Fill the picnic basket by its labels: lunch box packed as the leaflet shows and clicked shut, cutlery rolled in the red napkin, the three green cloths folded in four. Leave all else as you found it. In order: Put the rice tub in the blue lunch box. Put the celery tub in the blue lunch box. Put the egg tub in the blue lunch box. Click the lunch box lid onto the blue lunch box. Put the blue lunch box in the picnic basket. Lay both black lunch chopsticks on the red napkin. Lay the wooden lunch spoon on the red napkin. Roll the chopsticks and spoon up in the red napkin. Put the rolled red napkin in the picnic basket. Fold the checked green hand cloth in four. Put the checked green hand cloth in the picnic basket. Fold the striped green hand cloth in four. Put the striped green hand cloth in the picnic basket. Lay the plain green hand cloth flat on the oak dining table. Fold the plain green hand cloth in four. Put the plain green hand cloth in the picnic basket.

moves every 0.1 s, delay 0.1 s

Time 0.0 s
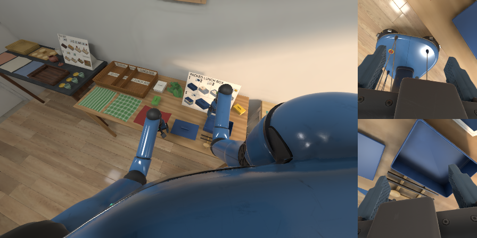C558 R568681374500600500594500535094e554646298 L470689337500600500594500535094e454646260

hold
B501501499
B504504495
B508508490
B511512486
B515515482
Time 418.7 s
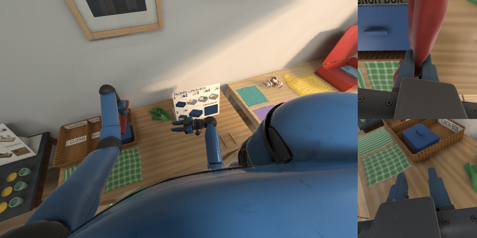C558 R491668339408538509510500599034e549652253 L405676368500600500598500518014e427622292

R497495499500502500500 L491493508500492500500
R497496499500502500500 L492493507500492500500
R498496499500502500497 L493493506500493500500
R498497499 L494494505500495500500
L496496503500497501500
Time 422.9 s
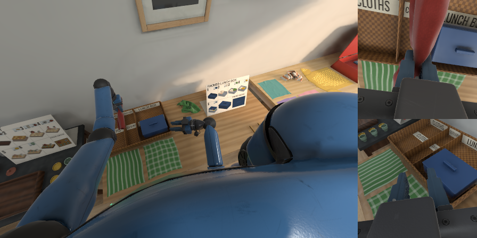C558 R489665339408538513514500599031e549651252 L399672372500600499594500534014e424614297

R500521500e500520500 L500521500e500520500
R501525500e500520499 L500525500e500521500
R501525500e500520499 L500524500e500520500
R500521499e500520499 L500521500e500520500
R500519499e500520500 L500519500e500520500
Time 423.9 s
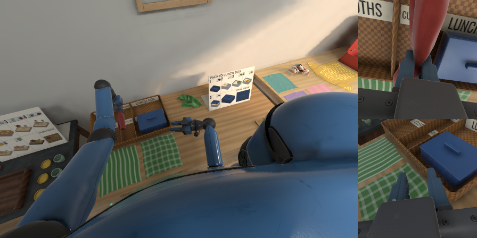C558 R489667338408538513514500599031e549652252 L399673372501600499594500534014e424615296

R500519500e500520500 L500519500e500520500
R500519500e500520500 L500519500e500520500
R500519499e500520500 L500519500e500520500
R500519499e500520500 L500519500e500520500
R500520500e500520500 L500519500e500520500
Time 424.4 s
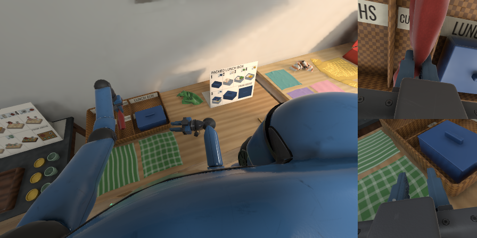C558 R489667338408538513514500599031e549650252 L399673372501600499594500534014e424614297

R500518500e500520500 L500517500e500520500
R500512500e500519501 L500512500e500519500
R501506500e500511500 L500506500e500512500
hold
R500500499
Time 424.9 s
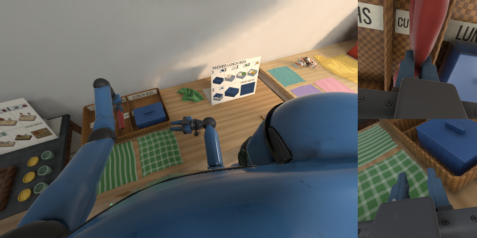C558 R490665338408538513514500599031e549652252 L399671372501600500594500534014e424615297

hold
hold
hold
L501505499
L502510499
L503513499
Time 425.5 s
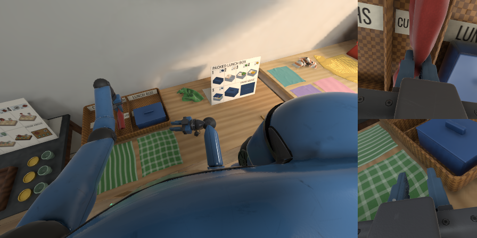C558 R489665338408538513514500599031e549652252 L399673372501600499594500534014e424615296

L503513499
L503514499500499500500
L503515500
L503515500
L502514500501500501500
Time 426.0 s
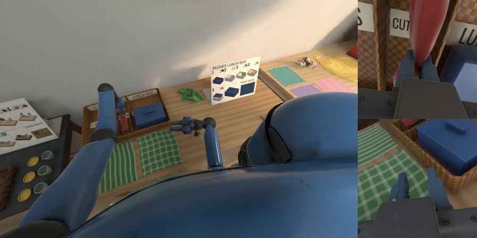C558 R489665338408538513514500599031e549652252 L401681372501600499594500535014e425616296

L502512499
L502512499
L501511499
L501510500
L500510500
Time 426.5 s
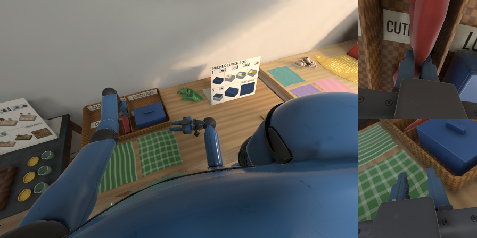C558 R489665338408538513514500599031e549652252 L402687372500600500594500535014e426616296

L499509499
L497508498
L495506498
L493504498
L493504498
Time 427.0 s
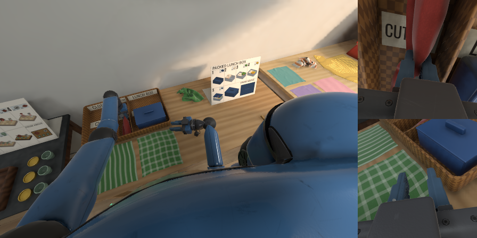C558 R489665338408538513514500599031e549652252 L401692371500600500594500535014e425614297

L494504497
L494503497
L496503498
L497502499
hold
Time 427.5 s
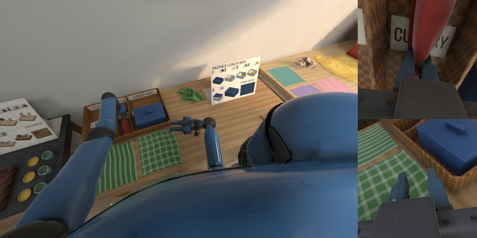C558 R489665338408538513514500599031e549652252 L397695370500600500594500535014e423613297

L499501500
hold
hold
hold
L500500499
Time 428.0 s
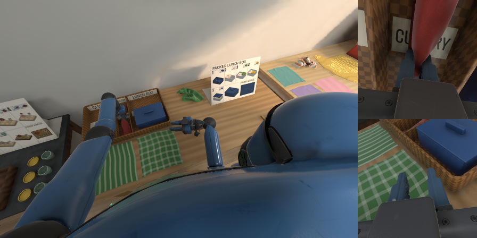C558 R489665338408538513514500599031e549652252 L397695370500600500594500535014e422613298

hold
hold
hold
hold
hold
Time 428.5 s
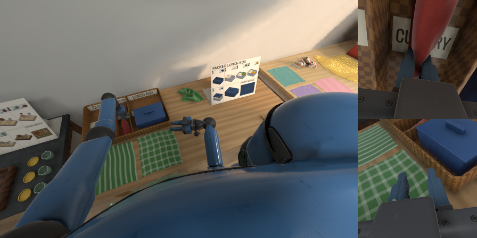C558 R489665338408538513514500599031e549652252 L397695370500600500594500535014e422613297

hold
hold
hold
hold
hold
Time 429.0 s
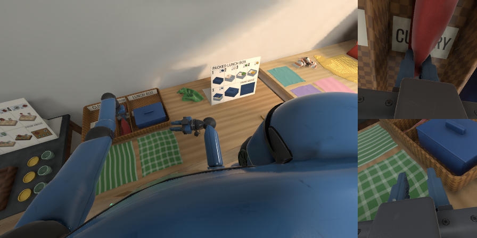C558 R489665338408538513514500599031e549652252 L397695370500600500594500535014e422613298

hold
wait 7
L502500501500500500492
L503500501
L504500501500500500504
L504500501500500500510
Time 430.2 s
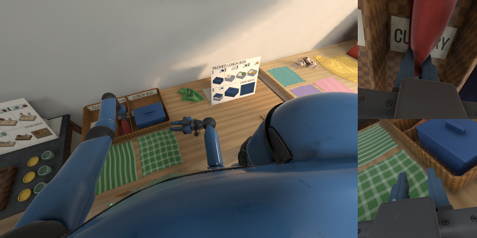C558 R489665338408538513514500599031e549652252 L398695370500600500594500535014e423613298

L502500501500500500505
hold
hold
L500500499500499500492
hold
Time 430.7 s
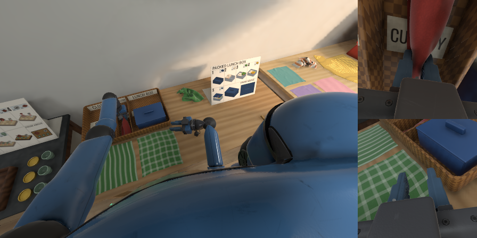C558 R489665338408538513514500599031e549652252 L398695370500600500594500535019e423612298

L500500500500500500512
hold
hold
hold
hold
